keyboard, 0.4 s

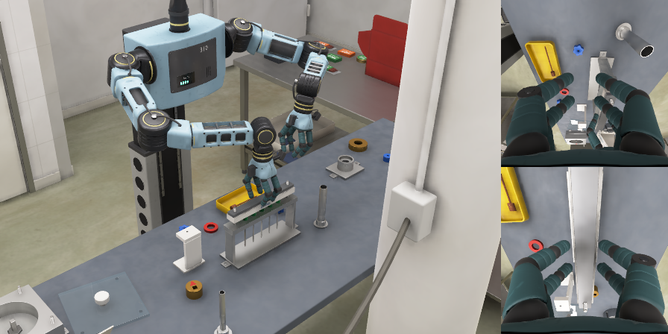R 38 1081 1590, 0 100 0, 67 0 -74, 37, tips 19 -26 130, 19 27 131, -19 26 131, -19 -26 131. L 141 1029 1774, -19 97 -17, 68 0 -74, 28, tips 19 22 131, 19 -22 131, -19 -22 131, -19 23 131. Base. Camera 1269, 0 52 85, 100 0 0

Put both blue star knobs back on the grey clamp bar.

R> r11 thumb 0 1 1 index 0 -1 1 middle 0 -1 1
